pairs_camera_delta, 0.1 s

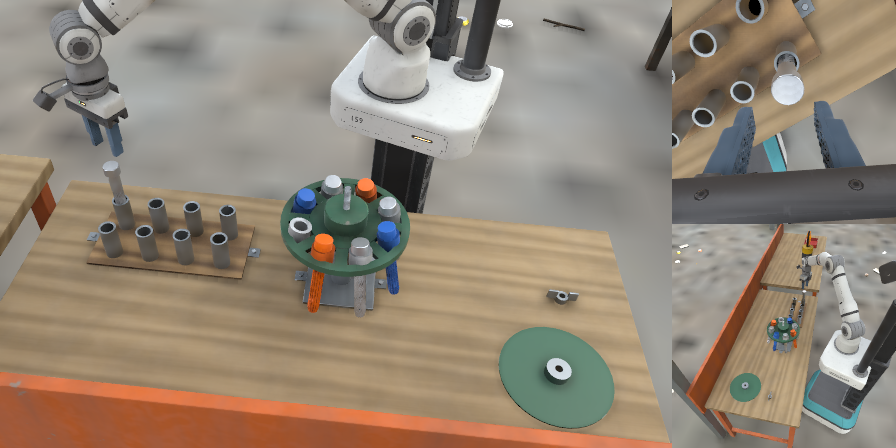R -437 -153 1182, -4 69 72, -83 -42 36, 45. Base. Camera 992, 4 -69 -72

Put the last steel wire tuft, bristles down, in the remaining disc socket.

position x=-3 y=-1 z=+0 rotation rx=-0.2 ry=-0.3 rz=+0.3 | base forward=+0 left=+0 turn_left=+0.0
